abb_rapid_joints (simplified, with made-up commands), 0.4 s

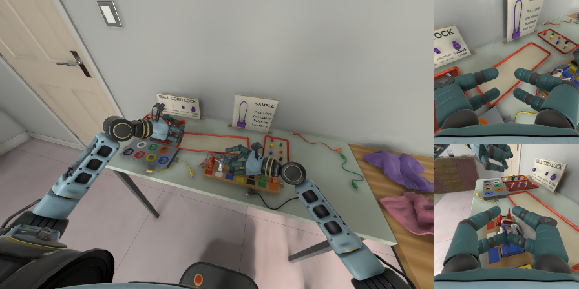R joints 23 25 -36 107 80 -46 46, 477 59 96, 26 93 -25, 96 -27 0, 17, tips 19 -17 131, 19 17 131, -19 7 109, -19 -6 109. L joints 6 50 4 117 73 -55 73, 547 258 143, 72 -52 -47, -59 -81 0, 21, tips 19 18 109, 19 -19 109, -19 -19 109, -19 19 109. Torso joints 590. Base. Camera 130 19 513, 69 16 -71, 22 -97 0
T_ROB_R: MoveAbsJ [22.7,24.6,-36.4,107.5,79.9,-45.6,46.5], v10, fine, tool0;
T_ROB_R: g_MoveTo 17.3;
T_ROB_R: Set_thumb [18.5,-16.6,130.8];
T_ROB_R: Set_index [18.6,16.9,131.2];
T_ROB_R: Set_middle [-18.6,6.6,108.6];
T_ROB_R: Set_ring [-18.6,-5.8,108.7];
T_ROB_L: MoveAbsJ [6.0,50.3,3.8,117.4,73.3,-55.4,72.9], v10, fine, tool0;
T_ROB_L: g_MoveTo 20.7;
T_ROB_L: Set_thumb [18.6,18.1,108.6];
T_ROB_L: Set_index [18.6,-18.8,109.4];
T_ROB_L: Set_middle [-18.6,-18.8,109.3];
T_ROB_L: Set_ring [-18.6,18.6,109.4];
Set_torso [589.6];
Set_base [0.0,0.0,0.0];

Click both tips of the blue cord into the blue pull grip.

T_ROB_R: MoveAbsJ [23.3,23.3,-37.1,105.7,79.5,-45.3,45.8], v20, fine, tool0;
T_ROB_R: g_MoveTo 16.8;
T_ROB_R: Set_index [18.6,16.8,131.2];
T_ROB_R: Set_middle [-18.6,-11.2,90.8];
T_ROB_R: Set_ring [-18.6,12.0,90.9];
T_ROB_L: g_MoveTo 20.3;
T_ROB_L: Set_thumb [18.6,17.3,108.8];
T_ROB_L: Set_index [18.6,-18.6,109.5];
T_ROB_L: Set_middle [-18.6,-18.7,109.4];
T_ROB_L: Set_ring [-18.6,18.5,109.4];
